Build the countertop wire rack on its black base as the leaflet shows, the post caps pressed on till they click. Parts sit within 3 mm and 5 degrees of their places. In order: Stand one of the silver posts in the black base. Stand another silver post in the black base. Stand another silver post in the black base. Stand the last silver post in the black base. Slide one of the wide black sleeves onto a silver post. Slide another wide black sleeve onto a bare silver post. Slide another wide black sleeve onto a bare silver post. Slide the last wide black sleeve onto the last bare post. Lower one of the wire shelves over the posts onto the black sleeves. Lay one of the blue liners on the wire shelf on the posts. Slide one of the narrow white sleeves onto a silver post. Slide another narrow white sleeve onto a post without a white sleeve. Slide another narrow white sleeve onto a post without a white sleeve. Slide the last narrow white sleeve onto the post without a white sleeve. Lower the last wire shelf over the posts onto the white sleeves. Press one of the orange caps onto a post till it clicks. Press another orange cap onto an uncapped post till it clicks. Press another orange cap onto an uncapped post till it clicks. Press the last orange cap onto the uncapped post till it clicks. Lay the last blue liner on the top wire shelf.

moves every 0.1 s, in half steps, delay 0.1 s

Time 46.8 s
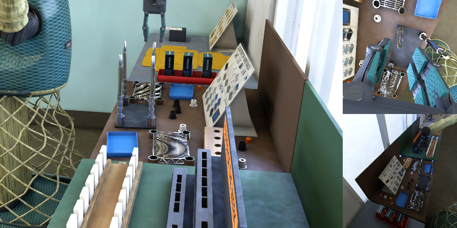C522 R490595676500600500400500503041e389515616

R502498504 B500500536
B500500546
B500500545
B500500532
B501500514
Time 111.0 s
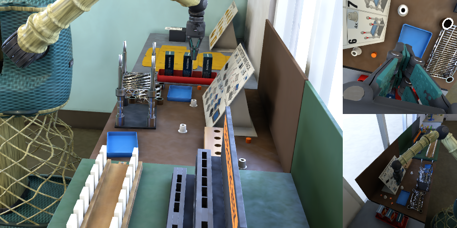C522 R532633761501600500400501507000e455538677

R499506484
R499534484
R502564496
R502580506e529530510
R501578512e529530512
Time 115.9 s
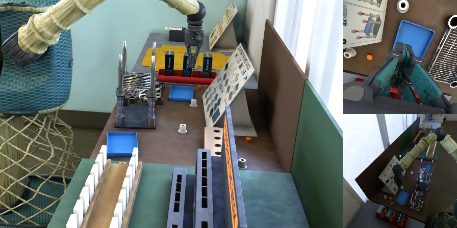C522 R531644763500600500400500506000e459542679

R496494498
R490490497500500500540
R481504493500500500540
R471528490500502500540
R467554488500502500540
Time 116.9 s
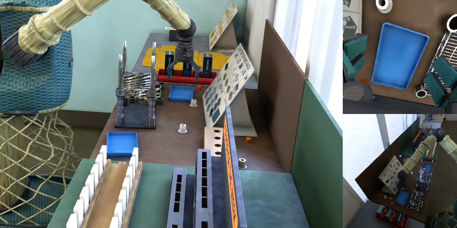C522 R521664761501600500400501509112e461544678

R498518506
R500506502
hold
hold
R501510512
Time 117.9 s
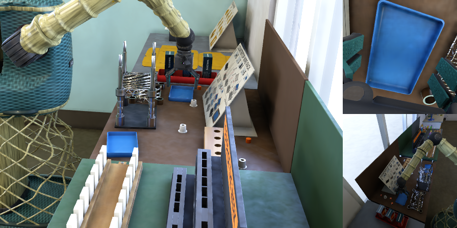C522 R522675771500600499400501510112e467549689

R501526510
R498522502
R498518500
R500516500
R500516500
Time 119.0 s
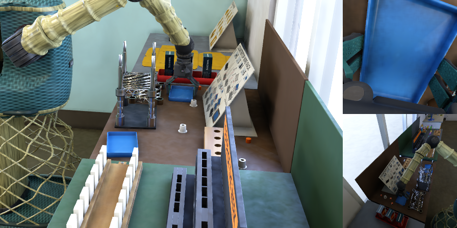C522 R522683772501600499400501510112e470554692

hold
R500500500500500500495
hold
hold
R500482500
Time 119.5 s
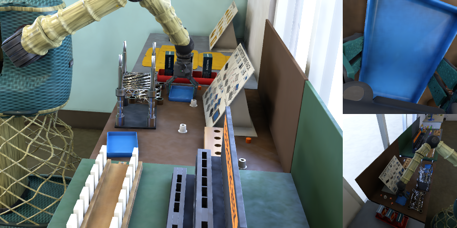C522 R522683772501600499400501510108e470554692

R500460500
R500434500
R500414498e472466476
R498402496e468464470
R495396490e464458470
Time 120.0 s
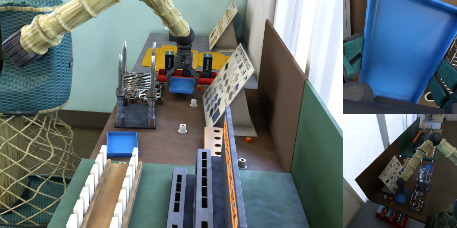C522 R522667772501600499400501510108e463545687

R493396484e460458469
R493398480500498500500e460462467
R490400473500496502500e457466461
R488400465500494502500e455466457
R485406459500494500500e455470453
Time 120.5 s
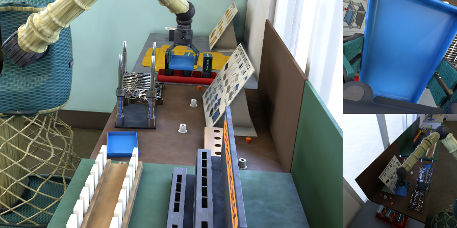C522 R519639766500600500400500508108e451535676

R483410451498494500500e452472449
R478416441e450478443
R476422436500496502500e446482440
R473428430500494500500e443484436
R471432426498494500500e443488436
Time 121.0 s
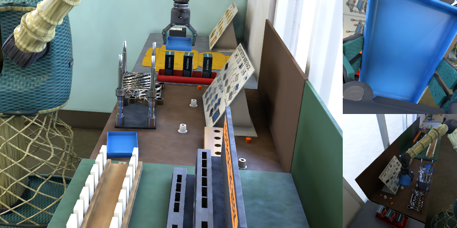C522 R513615751501600500400501502108e437529660

R461446431498496502500
R453460435
R441476434500498500500
R431486429
R427492423e431514423
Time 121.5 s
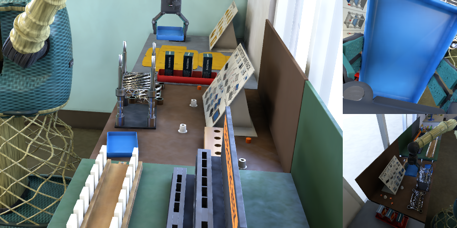C522 R500604732501600500400501499108e419527641

R429494423498500502500e430522421
R431496423e429526425
R433496424e429530429
R439498432e441540430
R450504443e465558430
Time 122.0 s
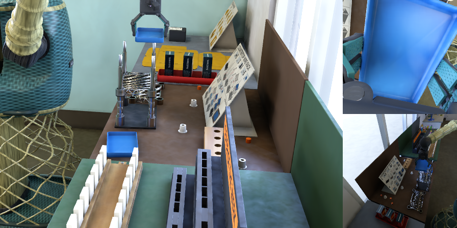C522 R481602711501600500400501499108e400536619

R467508460e480550449
R480510477e488526473
R489506493
hold
hold
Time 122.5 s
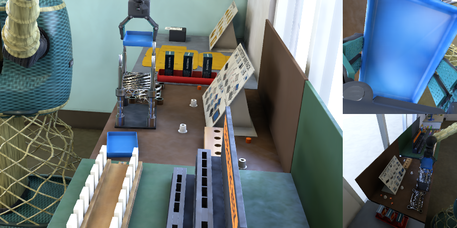C522 R474604703500600500400500499108e396543612

hold
hold
R500510500
R502524498
R502540496
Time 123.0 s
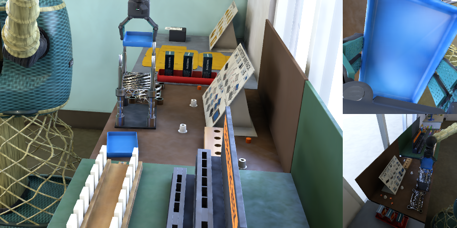C522 R474606703500600499400500499108e397544611

R500550498
R500556500
R500560502e515520491
R500562502e517522491
R500564500e518520493
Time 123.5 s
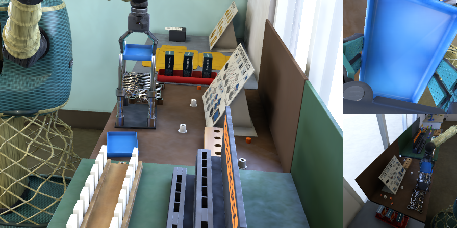C522 R474621702500600499400500499108e400548610

R498562500
R498560502
R500558502
R500554502
R500540500
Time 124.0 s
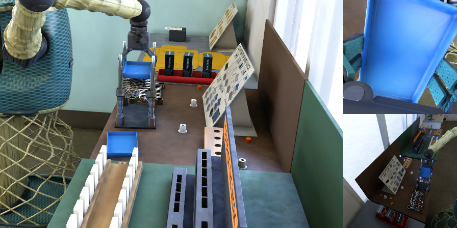C522 R474639702500600499400500499108e405552609

R500528500e510514495
R498520500
R500516500
R500508502
hold
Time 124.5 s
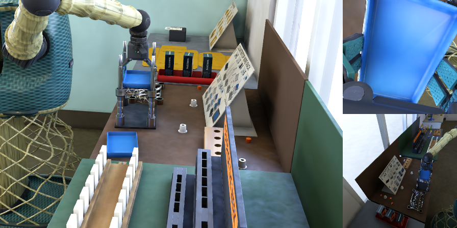C522 R474646702500600500400500499108e407554609

hold
hold
R500500500500500502510
hold
R500500500500500500500
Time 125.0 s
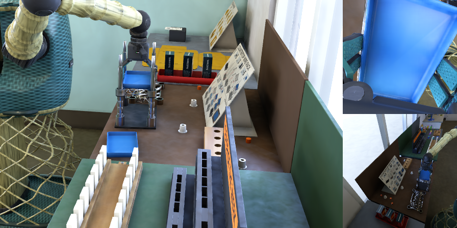C522 R474646702500600500400500499112e408554609

hold
hold
hold
R500496502
R500492502
R500486502
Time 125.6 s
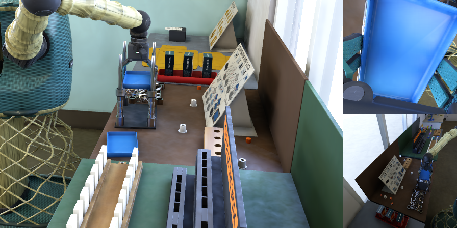C522 R474645702500600500400500499112e407554609

R500480500
R500474500
R498468502
R504466502
R514466499e498496500
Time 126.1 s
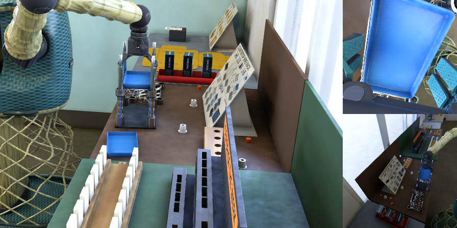C522 R474638702500600500400500499112e405551609

R534472496500500500460
R559480488500500500460
R581488484500500500460
R593498480500500500460e544502521
R594510473500502500471e547510519
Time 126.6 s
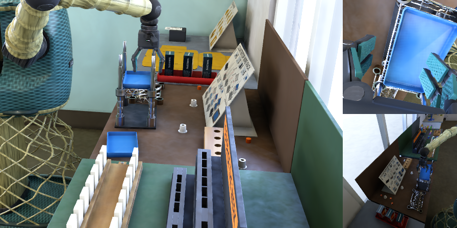C522 R489633699500600500400500499063e412551613

R592524468e545516515
R586536464500502498500e543520511
R579548458e538526505
R569558453500502496500e534530500
R557564448e526534494
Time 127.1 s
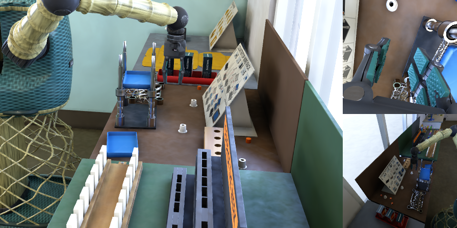C522 R513642689499600500400499501045e423557616

R542568443498504498500e517536489
R526574440e509540481
R512574445500502498500
R501566456
R496550470
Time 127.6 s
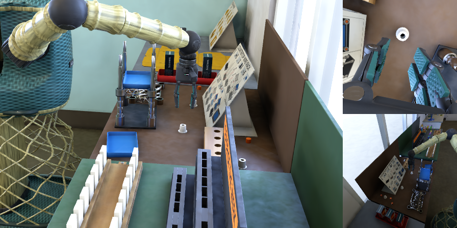C522 R521661673500600500400500503045e426567611

R495536486
R498522496
hold
hold
hold
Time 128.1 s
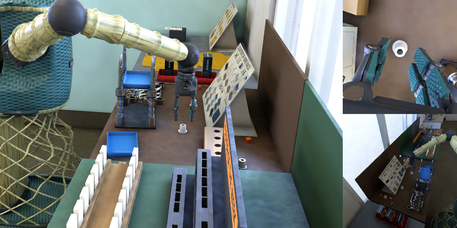C522 R521668670500600500400500503045e426568610

hold
R498514502
R498530504e510514499
R500540504e514520499
R500542502
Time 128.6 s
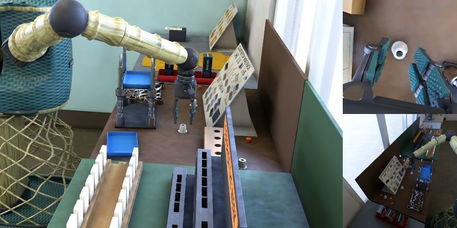C522 R521674671500600500400500503045e428571610

R498534500
R498522502
R500510502
hold
hold
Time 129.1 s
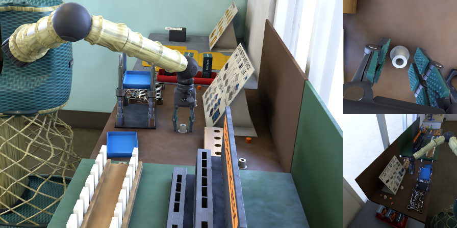C522 R521679671500600500400500503045e429572610

R498498502500500500471
hold
R500500500
hold
hold
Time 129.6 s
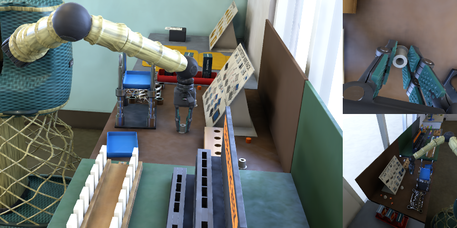C522 R520679671500600500400500503022e429572610

hold
R500498502500500500492
R498484502
R496464504
R491440513e482480497
R485422521e476474498
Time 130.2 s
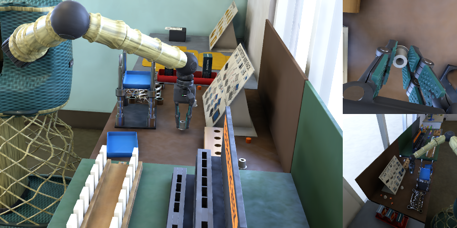C522 R520674671500600500400500503022e428571610

R480412525e474466502
R478406528e472462504
R476404530e474462506
R478404530e476462508
R478404530e477464510
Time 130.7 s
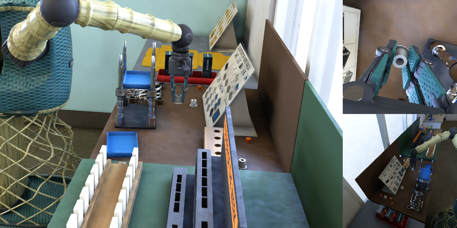C522 R514646679501600500400501503022e419560611

R476404530e477464510
R474406526e477466510
R474404524e475464510
R471406522e473466510
R467406518e470470508
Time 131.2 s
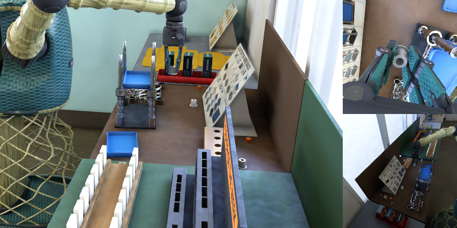C522 R506620686501600500400501503022e411550613

R457412513e462476501
R448420504e455482493
R445440492e455492485
R449460483e456504479
R461486483e469510480
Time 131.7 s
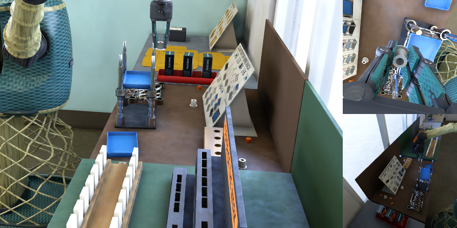C522 R493601686501600500400501503022e399547610

R477502486e481512483
R491506493
hold
hold
hold
R499504486
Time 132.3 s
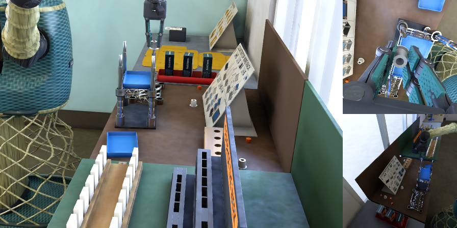C522 R490602684500600500400500503022e397548608

R500510470
R500512464
R500512470
R499512486
R498514496
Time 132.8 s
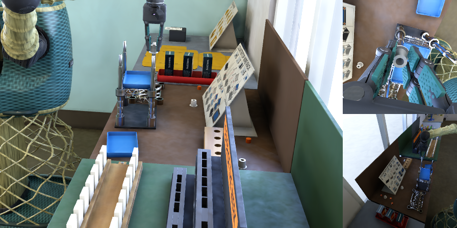C522 R490604676500600501400500503022e394553604

R500516500
R500518500
R500526502
R500534502e505516492
R500538502e507518491
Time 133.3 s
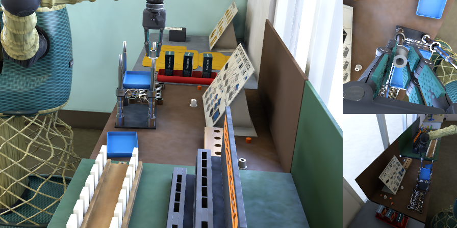C522 R489610676500600500400500503022e394555603

R500536500e506514494
R500528500e504510496
R500518502
hold
hold
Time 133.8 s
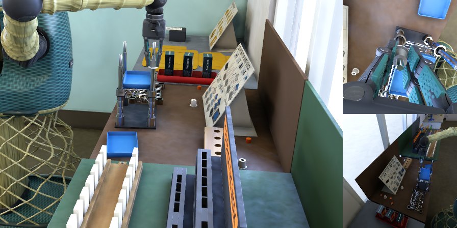C522 R490618676500600500400500503022e395557602

R498502500500500500518
hold
R500502502
hold
R500496502
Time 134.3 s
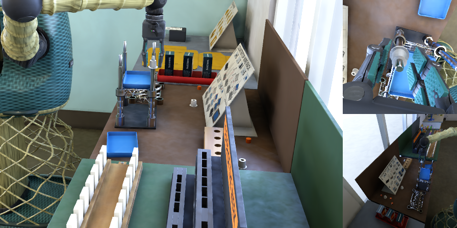C522 R489618676500600500400500503040e395557602

R498480500
R500462500
R500448502
R500442504
R507450514500502500500e507478516
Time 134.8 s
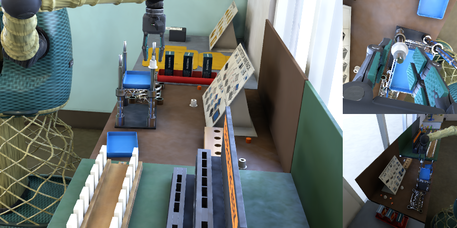C522 R489609676500600500400500503040e394554603

R518462525500504500505e520474523
R533480548498512500500e537462540
R545492567498522500500
R549512575500530500500
R547532573502534500500
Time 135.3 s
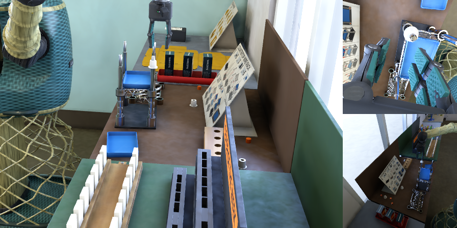C522 R498603688500600499401500515045e405543616

R545550565500536500500
R542558561500538498500e558482550
R540562559502538498500
R538564558502538498500
R538564558500538498500
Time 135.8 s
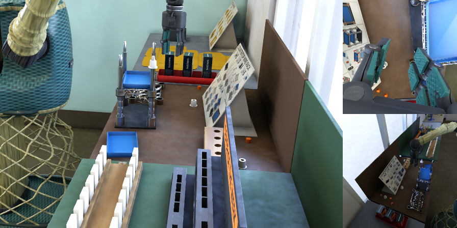C522 R509617705500600500412500548045e421537631

R538564560500536500500
R540564559502536498500e560500558
R540564557502538498500e560504558
R538564556502538498500e559504564
R538566558500538498500e557504566
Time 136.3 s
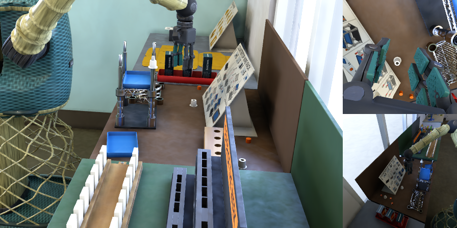C522 R520635721500600500435500576045e437536649

R536568558500538498500
R536570554502538500500
R534572550502536500500
R531574548500536498500e550522563
R527572540500528498500
